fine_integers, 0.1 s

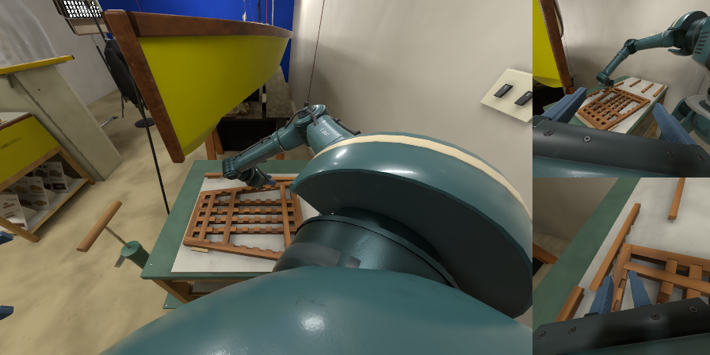R 388 -509 87, -29 -71 -64, -93 38 0, 27. L 446 97 335, -25 -97 -7, -94 26 -21, 110. Base. Head -53 43. Camera 79 -66 613, 44 -58 -69, -80 -60 0
38802,-50907,8687,13123,-19466,6067,2683,44606,9716,33520,9363,-15078,11470,11000,0,0,0,-9256,7582

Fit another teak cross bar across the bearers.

37001,-55054,8683,11321,-20313,5350,2683,44593,9698,33549,9361,-15081,11469,11000,-2,0,-1,-9252,7582
